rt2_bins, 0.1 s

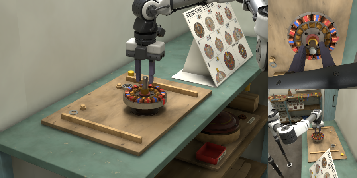R 640 4 128, 1 0 -100, -99 -17 -1, 30. Base. Camera -21 1125 656, 49 -78 -40, -85 -53 0

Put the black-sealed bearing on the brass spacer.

0 130 127 135 128 128 124 184 128 128 128
